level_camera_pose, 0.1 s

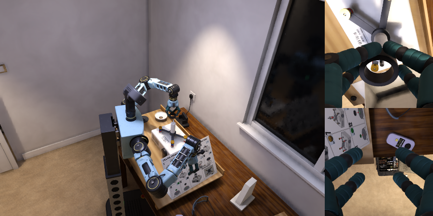R 193 1202 993, 0 100 0, 46 0 -89, 38, tips 19 -27 131, 19 28 131, -19 27 131, -19 -27 131. L 108 1213 1547, 0 100 1, 99 0 13, 1, tips 19 12 126, 19 -5 124, -19 -31 131, -19 32 131. Base. Camera 1607, 2 60 80, 100 -3 0
R548801498500600500546500411038t500500500i500500500m500500500r500500500 L527803637500600501599500513001t500500500i500500500m500500500r500500500 B500500500

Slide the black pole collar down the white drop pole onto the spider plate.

R548801498500600500546500411039 L529806633500600500599500512000m500530490r500469490
